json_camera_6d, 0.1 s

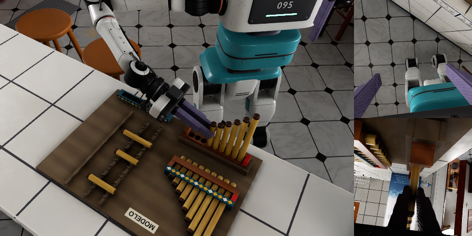R 92 36 822, 79 61 -1, 51 -65 56, 14. L 439 -230 813, -4 63 77, -98 11 -14, 128. Base. Camera 1668, 4 -63 -77
{"right": {"position": [0.092, 0.036, 0.822], "rotation": [-0.333, 0.448, 0.830, 0.512, -0.653, 0.558], "gripper": 0.014}, "left": {"position": [0.439, -0.230, 0.813], "rotation": [0.171, 0.767, -0.618, -0.984, 0.108, -0.139], "gripper": 0.128}, "base": [0.000, 0.000, 0.000]}

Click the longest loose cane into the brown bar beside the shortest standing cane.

{"right": {"position": [0.092, 0.046, 0.835], "rotation": [-0.334, 0.447, 0.830, 0.513, -0.653, 0.558], "gripper": 0.000}, "left": {"position": [0.439, -0.230, 0.813], "rotation": [0.171, 0.767, -0.618, -0.984, 0.108, -0.139], "gripper": 0.128}, "base": [0.000, 0.000, 0.000]}
